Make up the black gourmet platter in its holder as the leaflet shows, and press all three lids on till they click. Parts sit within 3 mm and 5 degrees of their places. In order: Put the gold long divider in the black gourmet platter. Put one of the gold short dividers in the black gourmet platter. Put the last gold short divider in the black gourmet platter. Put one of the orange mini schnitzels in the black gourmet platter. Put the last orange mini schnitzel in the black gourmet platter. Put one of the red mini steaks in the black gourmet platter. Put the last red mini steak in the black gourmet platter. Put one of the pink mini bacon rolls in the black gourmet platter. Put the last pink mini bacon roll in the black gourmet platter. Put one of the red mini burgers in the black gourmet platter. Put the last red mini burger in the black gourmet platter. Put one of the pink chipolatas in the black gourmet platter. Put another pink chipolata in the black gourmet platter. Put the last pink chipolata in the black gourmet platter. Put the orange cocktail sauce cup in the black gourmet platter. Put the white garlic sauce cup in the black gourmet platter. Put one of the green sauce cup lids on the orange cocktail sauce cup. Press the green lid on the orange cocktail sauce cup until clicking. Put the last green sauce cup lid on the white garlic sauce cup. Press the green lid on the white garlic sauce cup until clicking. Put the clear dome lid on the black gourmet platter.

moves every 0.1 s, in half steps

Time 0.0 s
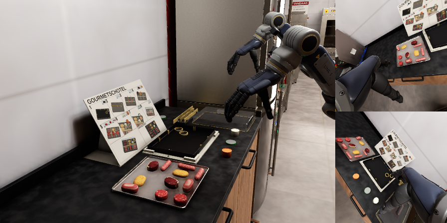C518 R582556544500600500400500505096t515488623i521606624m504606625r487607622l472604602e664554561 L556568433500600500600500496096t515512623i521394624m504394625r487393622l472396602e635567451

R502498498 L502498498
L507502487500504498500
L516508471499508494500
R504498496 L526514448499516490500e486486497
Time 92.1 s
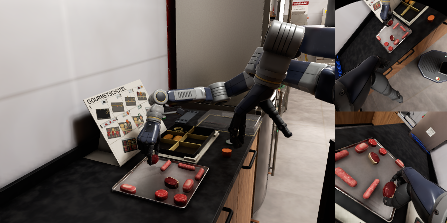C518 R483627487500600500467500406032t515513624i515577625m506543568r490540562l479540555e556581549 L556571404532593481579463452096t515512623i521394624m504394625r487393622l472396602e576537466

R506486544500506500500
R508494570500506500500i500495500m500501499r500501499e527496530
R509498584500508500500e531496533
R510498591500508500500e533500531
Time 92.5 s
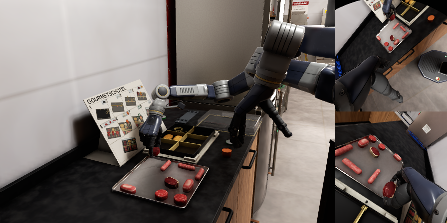C518 R484625502500600500462500408033t515513624i515578625m506544567r490541561l479540555e562580555 L556571404532593481579463452096t515512623i521394624m504394625r487393622l472396602e576537466

R510498591502508500500e532500527
R510498589502508500500e530496523
R509498580500508500500e524496520
R508498568500506500500e517496515
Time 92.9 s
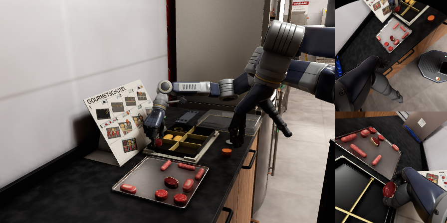C518 R486625521500600500456500410033t515513624i515578625m506544567r490542560l479540555e569580560 L556571404532593481579463452096t515512623i521394624m504394625r487393622l472396602e576537466

R506498550502504500500e511496509
R505498532502504500500e506496505
R504500518e502498504
hold
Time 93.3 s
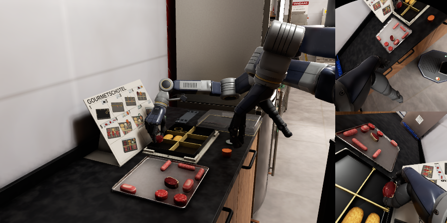C518 R487625530500600501454501411033t515513624i515578625m506544567r490542560l479540555e572580562 L556571404532593480579463452096t515512623i521394624m504394625r487393622l472396602e576537466

hold
hold
hold
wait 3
R502506498
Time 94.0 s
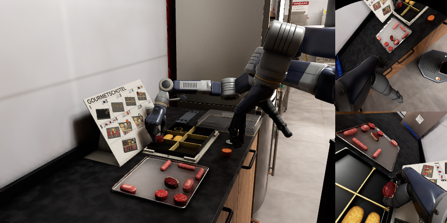C518 R487626530500600501454501411033t515513624i515578625m506544567r490542560l479540555e572580562 L556571404532593480579463452096t515512623i521394624m504394625r487393622l472396602e576537466

R502516498
R502520498
R502520496500498500500
R502518498
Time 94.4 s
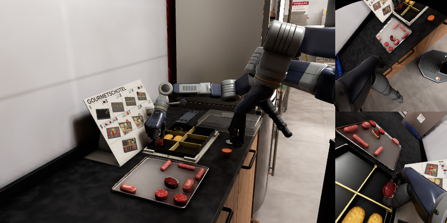C518 R486630530500600501455501411033t515513624i515578625m506544567r490542560l479540555e572582561 L556571404532593480579463452096t515512623i521394624m504394625r487393622l472396602e576537466

R502514498
R504508498
hold
hold
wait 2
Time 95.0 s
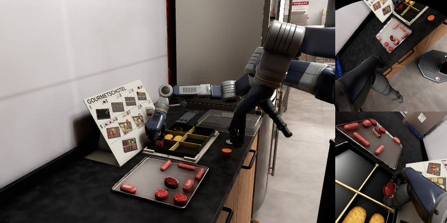C518 R486632530500600501455501411033t515513624i515578625m506544567r490542560l479540555e572583561 L556571404532593480579463452096t515512623i521394624m504394625r487393622l472396602e576537466

hold
R502496498
hold
R502496498
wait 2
R502498498t500504500i500496500
Rt500501500i500499500
Rt500499500i500501500
Rt500498500i500502500
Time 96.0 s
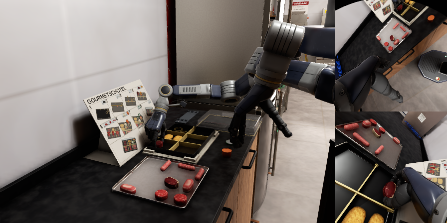C518 R486632530500600501455501411035t515512624i515579626m506544567r490542560l479540555e572582560 L556571404532593480579463452096t515512623i521394624m504394625r487393622l472396602e576537466

Rt500497500i500503500
Rt500496500i500504500
Rt500498500i500504500m500500502r500500502l500500501
Rm500499504l500500502
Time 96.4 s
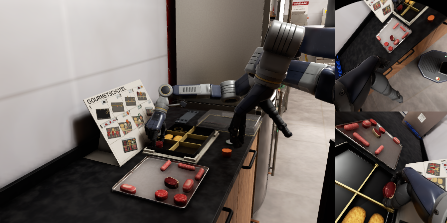C518 R486632530500600501455501411040t515509624i515583626m506544568r490541561l478540555e572582560 L556571404532593480579463452096t515512623i521394624m504394625r487393622l472396602e576537466

R502496498m500499505
R502486498m500500503r500500502l500500502
R502474498
R504464496500506500500m500500501r500500502
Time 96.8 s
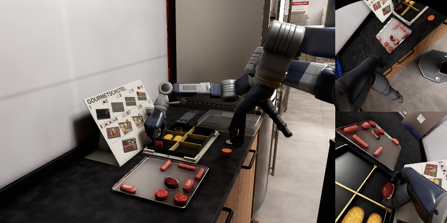C518 R486628530500600501454501411040t515509624i515584626m506544572r490541564l478540558e571582561 L556571404532593480579463452096t515512623i521394624m504394625r487393622l472396602e576537466

R505462492500516500500m500500502l500500501
R508472477500526500500r500499501e519498510
R511486461500532500500r500499501e523506508
R514494451500536500500r500499501l501500501
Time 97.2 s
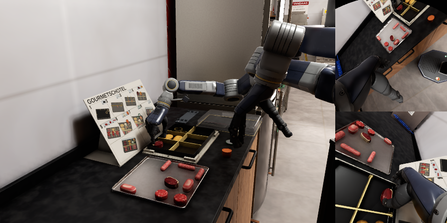C518 R488624524500600501437501423040t515509624i515584626m506544574r490540565l478540558e575582563 L556571404532593480579463452096t515512623i521394624m504394625r487393622l472396602e576537466

R514498449500536500500
R514498449500536500500l501499501
R514498451498538500500
R514498451498538502500
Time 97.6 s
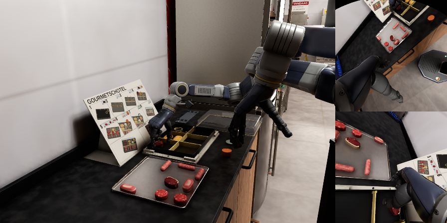C518 R490623514500600500419501441040t515509624i515584626m506544574r490540566l479539559e579586562 L556571404532593481579463452096t515512623i521394624m504394625r487393622l472396602e576537466

R514498449500536500500
R514498449500536500500e489512485
R514498449500538500500
R514498449500538500500
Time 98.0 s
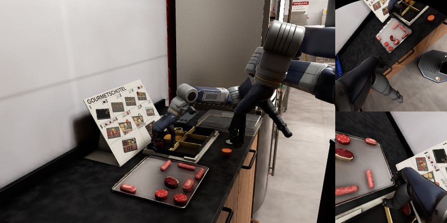C518 R493623502500600500405500469040t515509624i515584626m506544574r490540566l479539559e578589559 L556571404532593480579463452096t515512623i521394624m504394625r487393622l472396602e576537466

R514500449500536500500
R514500449500536500500
R514498449500538500500
R514498449500538500500
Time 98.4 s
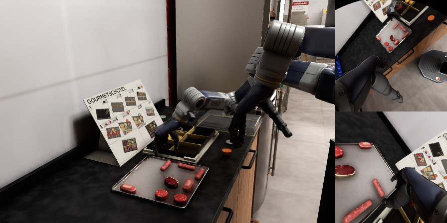C518 R495623491500600500400500498040t515509624i515584626m506544574r490540566l479539559e572594550 L556571404532593480579463452096t515512623i521394624m504394625r487393622l472396602e576537466

R514498449500536500500e458506457
R514498449500536500500e456502454
R514498451502536500500e455502446
R514500451502536500500e457502442
